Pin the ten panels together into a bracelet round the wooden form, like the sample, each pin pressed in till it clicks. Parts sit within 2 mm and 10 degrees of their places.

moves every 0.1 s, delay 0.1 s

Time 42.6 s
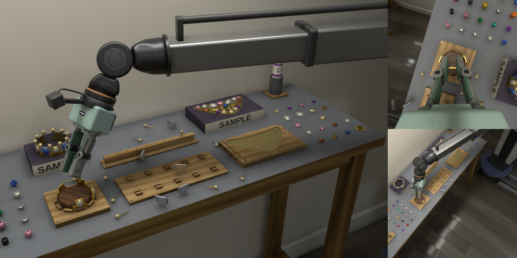C529 R436624427461582459428500569014e482577455

R485519485
R494511493
hold
hold
hold
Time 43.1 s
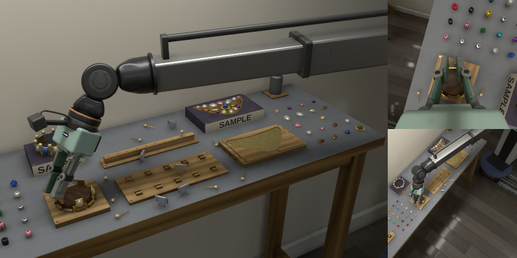C529 R432629423460582459429500570014e479582452

R500501500500498500500
R500503501499497499500
R500507501
R500510500
R500511500
R500510500
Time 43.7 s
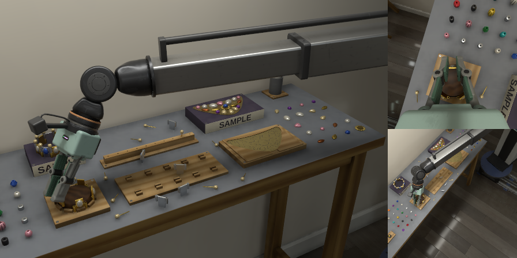C529 R432632423461582457427501568014e478584453

hold
R500504500
hold
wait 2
R500500500500500500510
R500500500500500500506
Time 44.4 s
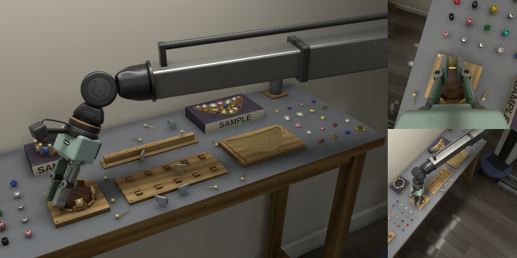C529 R432634423461582457427501568014e478586453

hold
hold
hold
hold
R500492500
R502485503503499500500
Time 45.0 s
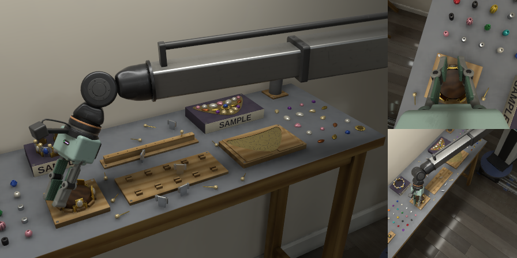C529 R432633423461582457427501568020e478585453

R513483516513493497500
R524488530526486493492
R533493541535481489500
R537498545539480487500
R538499547540482485500
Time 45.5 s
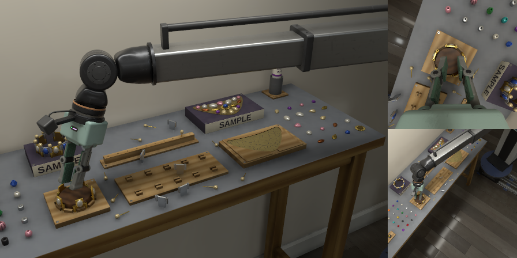C529 R441629435476595482415488552012e479574450

R539501548541483483500
R540502549542486482500
R540504550542487481500
R542505551542490480500
R541506551541493479500
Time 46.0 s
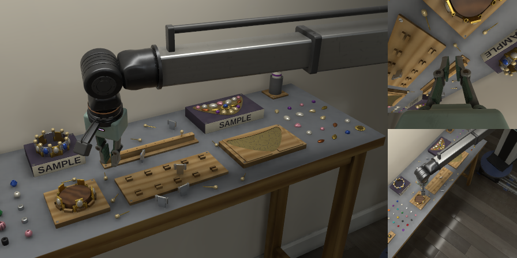C529 R458630455498593537404489524012e483577441

R537507545537496481500
R530508536530498485500
R519506522519499491500
R509503511510500495500
hold
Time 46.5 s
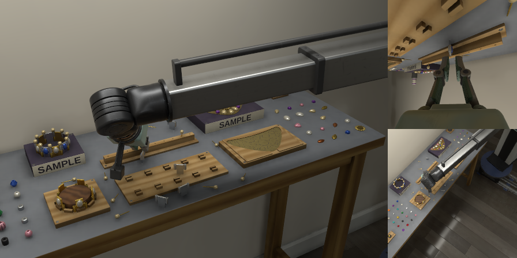C529 R469633469512571569402500518012e486590437

hold
hold
R500504500
R500507500500499500500
R500512500
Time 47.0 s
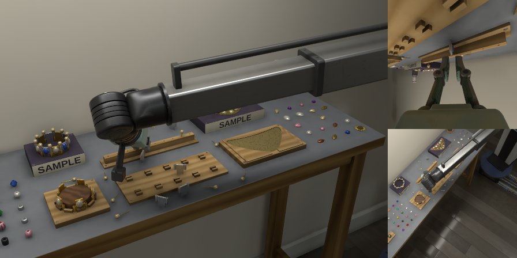C529 R469633469513570570402500518012e485591437

R500514500
R500512500
hold
hold
hold
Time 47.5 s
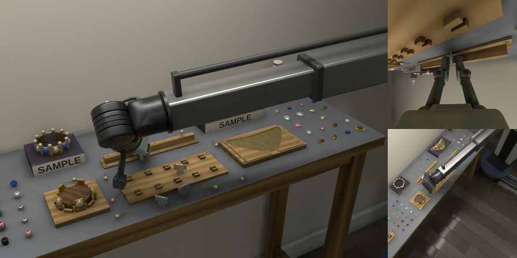C529 R469637469513570570402500518012e486595437

R500500500500500500494
hold
hold
hold
hold
R500500500500500500497
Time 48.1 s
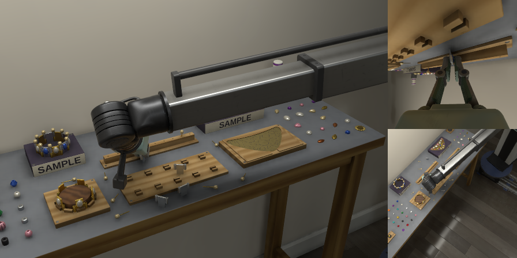C529 R469637469513570570402500518007e486595437

hold
hold
R500491500
R499481497499498500500
R492469487495488499500
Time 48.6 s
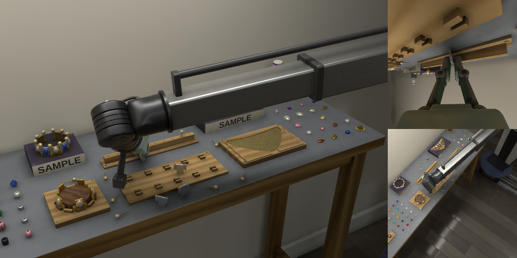C529 R469635469512570570401500517007e486593436

R484464474490476498500
R477466464487466498500
R474475459486461498500
R473483457487458500500
R472489456489457501500
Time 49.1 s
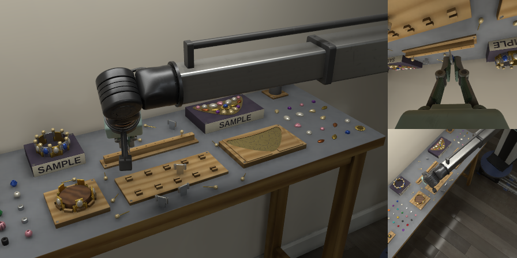C529 R460623455485581556404502472007e492576431

R471493455491456504500
R470496455493456506500
R470500455495456509500
R470504455496457511500
R469509454498458514500
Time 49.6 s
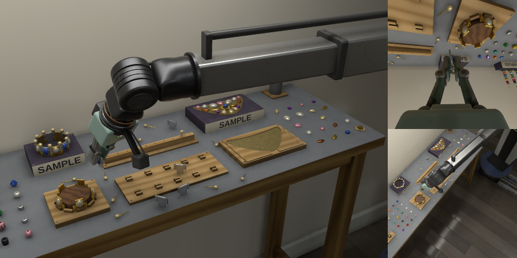C529 R448621436451583527440491421007e499574429

R469513454500460516500
R474519461502466516500
R481523470502475513500
R489519483501485509500
hold
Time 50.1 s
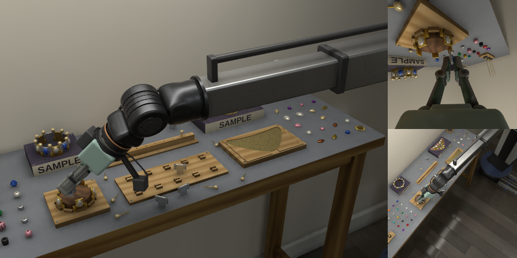C529 R438628421429571501483485403007e501586429

hold
R500501499
hold
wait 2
R500502500500501499500
R500504500501502498500
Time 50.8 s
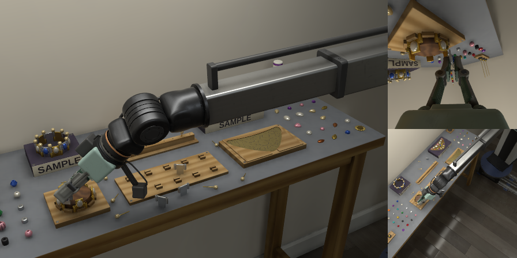C529 R437629420428570500485484402007e502588429

R500507500
R500509500
R500507502
R500504503500501500500
R501502504
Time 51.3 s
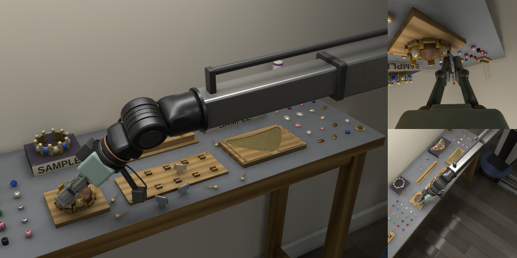C529 R437632421429571502483485403007e501590429

hold
R500502501
R500502500
R500502500
hold
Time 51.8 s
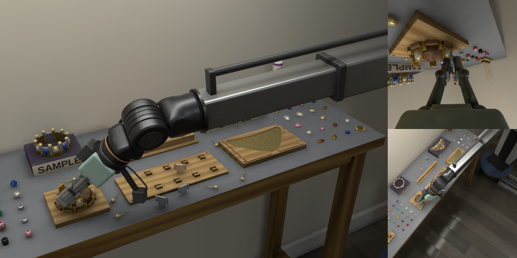C529 R437633421429571502482485403007e501591429

R500501500
hold
hold
hold
R500500500500500500507
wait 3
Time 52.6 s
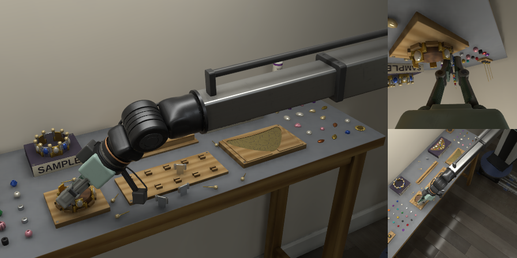C529 R437633421429571502482485403011e501591429

hold
hold
hold
hold
R501492500500500499500
R506485501500501496500
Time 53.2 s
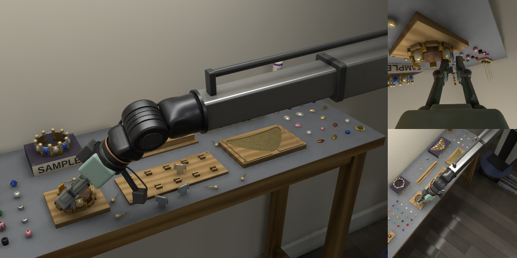C529 R438633421430571502482485403014e501590429

R526484504497505483500
R550490507495509469504
R566498509493511458500
R573502509492509453500
R575506510491506451500
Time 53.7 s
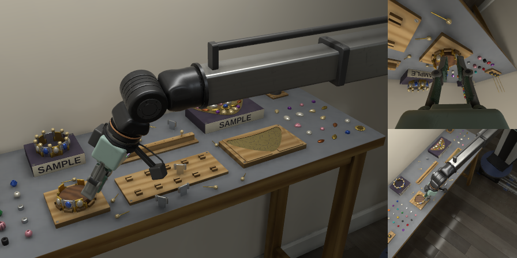C529 R457629424464593502466490406018e500576431

R573507511491502452500
R564508510491500457500
R551509507492498466500
R531507505495498478500
R515504503
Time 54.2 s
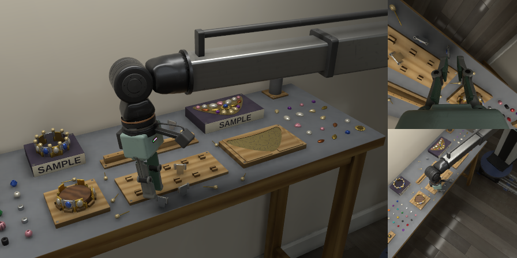C529 R481633428519598491463499407018e495577440

hold
R501501500499500498500
hold
R500500500
hold
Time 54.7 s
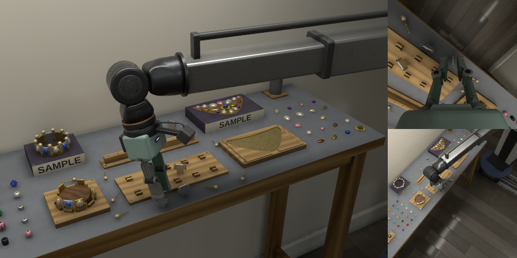C529 R482633428523597490463499407018e493577441

R501502500501500500500
R501505500
R501509500
R500513500
R500513500
hold
